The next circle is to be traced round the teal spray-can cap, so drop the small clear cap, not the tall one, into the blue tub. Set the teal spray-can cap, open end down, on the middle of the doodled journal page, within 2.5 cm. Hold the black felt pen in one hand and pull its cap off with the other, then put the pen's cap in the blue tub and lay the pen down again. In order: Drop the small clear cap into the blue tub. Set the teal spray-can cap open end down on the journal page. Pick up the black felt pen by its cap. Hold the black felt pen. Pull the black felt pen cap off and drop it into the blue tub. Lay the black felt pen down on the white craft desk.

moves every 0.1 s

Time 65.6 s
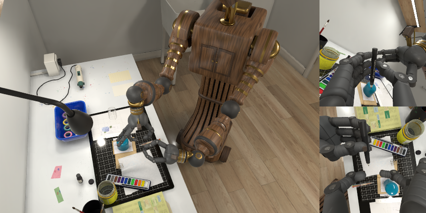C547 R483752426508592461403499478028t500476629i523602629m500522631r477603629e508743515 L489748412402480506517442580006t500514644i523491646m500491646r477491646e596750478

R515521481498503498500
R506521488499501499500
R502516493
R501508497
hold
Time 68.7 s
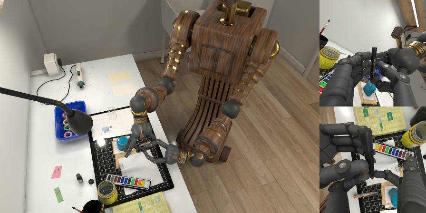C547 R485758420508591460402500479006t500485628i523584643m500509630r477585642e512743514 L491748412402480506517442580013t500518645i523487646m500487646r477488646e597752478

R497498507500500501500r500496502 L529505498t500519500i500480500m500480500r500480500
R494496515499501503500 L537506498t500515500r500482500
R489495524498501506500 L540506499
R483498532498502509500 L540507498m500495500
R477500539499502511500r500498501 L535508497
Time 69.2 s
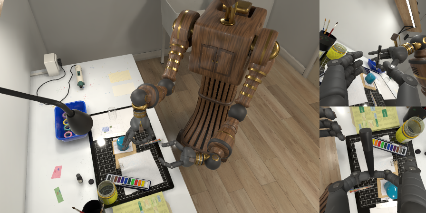C547 R482757428502591458402493480006t500485628i523584643m500509630r477581644e512750519 L509752411402480506517442580047t500534645i523468647m500469647r477468647e610762482

R475500545499502511500 L529506498
R475500548498502512500 L517503500
R474500549498502513500 L506500501
R474501549499502512500
R474501549500502511500 L500499501
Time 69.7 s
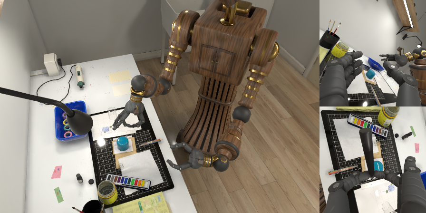C547 R466757455478587455406469486006t500485628i523584643m500509630r477579645e507765538 L518754410402480507517442580049t500534645i523467647m500468647r477467647e615765483

R474502548502502510500 L501499500
R474504547503502509500 L501500499
R474506546505502508500 L501501499
R473507546506502507500 L501500500
R473508546508502505500
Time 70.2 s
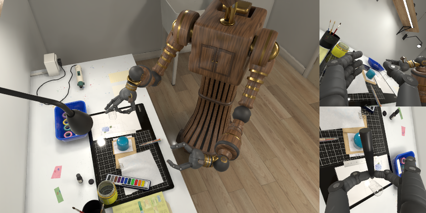C547 R451760481462584461412454486006t500485628i523584643m500509630r477579645e492769564 L519754410402480506517442580049t500534645i523467647m500468647r477467647e616765483

R473509547509502504500
R472510547511502503500 L499500500
R472511547512502502500
R472512546513502500500
R472513545513502500500
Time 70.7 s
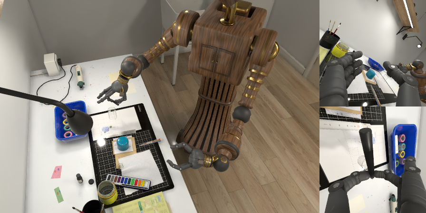C547 R436766507457588481414454480006t500485628i523584643m500509630r477579645e473757591 L518754410402480506517442580049t500534645i523467647m500468647r477467647e615765482

R472513544514503500500
R473513545514503500500
R473513545514502500500
R472513545514502500500
R472514545514502500500
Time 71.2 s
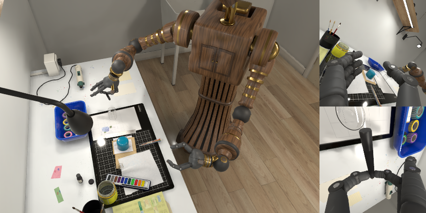C547 R420773532457590506413460472006t500485628i523584643m500509630r477579645e463739610 L518754410402480506517442580049t500534645i523467647m500468647r477467647e615765482

R473514545514502500500
R473514545514503500500
R473515544513503501500
R476521538511502501500
R481528530509501500500
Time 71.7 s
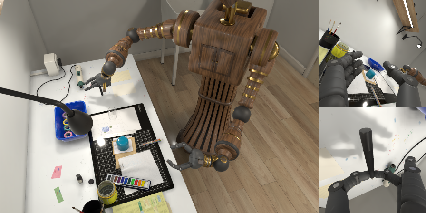C547 R407781554457586528412466467006t500485628i523584643m500509630r477579645e461728619 L518754410402480506517442580049t500534645i523467647m500468647r477467647e615765482

R489532519506501500500
R496530510503500500500
R499523504
R500516501501500501500 L499499500
R500509500
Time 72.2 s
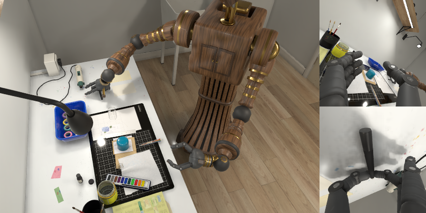C547 R403796562457583535411469465006t500485628i523584643m500509630r477579645e466739617 L519754410402480506517442580049t500534645i523467647m500468647r477467647e615765483

R500503500 L500500500
hold
hold
hold
R500503499 L501500500
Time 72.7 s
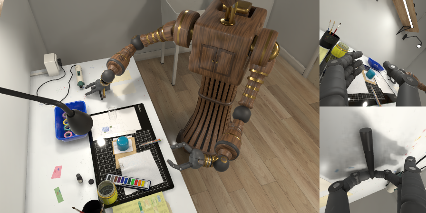C547 R403796562457583535411469465006t500485628i523584643m500509630r477579645e467740617 L519754410402480506517442580049t500534645i523467647m500468647r477467647e615765482

R499500500500500500500
L500500500
hold
R501500500
R500500500500500500500
hold
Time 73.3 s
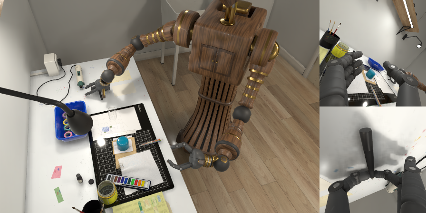C547 R402796562458583535411470465006t500485628i523584643m500509630r477579645e466740617 L519754410402480506517442580049t500534645i523467647m500468647r477467647e615765482

hold
hold
hold
Rt500505497i500503498m500491495
R501502500499500501500t500501500i500501500m500499500
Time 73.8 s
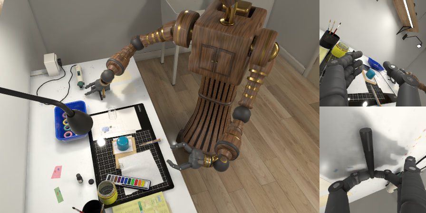C547 R402797562458583535411470465006t500485628i523584643m500509630r477579645e467740617 L518754410402480507517442580049t500534645i523467647m500468647r477467647e615765482

R501503500t500499500m500501500
R501503499t500497500m500502500
R501503498t500495500m500503499
Rt500490502i500504497m500508499r500505497 L499500500
Rt500482502i500511493m500516499r500513492
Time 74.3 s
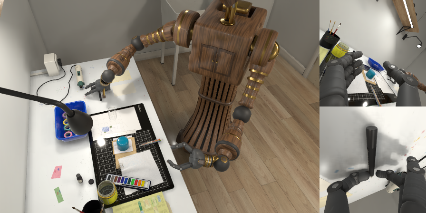C547 R402796561457583535412469465015t500483627i523586642m500516631r477581644e467741617 L519754410402480506517442580049t500534645i523467647m500468647r477467647e616765482

Rt500480502i500514490m500513500r500514492
Rt500480502m500508500r500513491
Rt500483502i500509493r500512491
Rt500486502i500506495r500509493
Rt500488503r500507495
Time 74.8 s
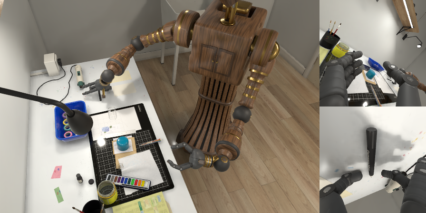C547 R402796561458584535411470465040t500468627i523601631m500526631r477600631e467740616 L519754410402480506517442580049t500534645i523467647m500468647r477467647e616765482

R501506503i500502498r500504497
Rt500492504
Rt500494504
Rt500496503i500502498
Rt500497503i500503497
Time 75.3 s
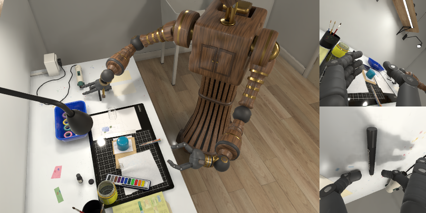C547 R403795561458584535411471465041t500467628i523600632m500526631r477603629e466740616 L519754410402480506517442580049t500534645i523467647m500468647r477467647e616765483

R500507502t500498503 L499499500
Rt500498503 L498500500
Rt500498502i500504497
Rt500499502
Rt500499502i500503497 L498500500
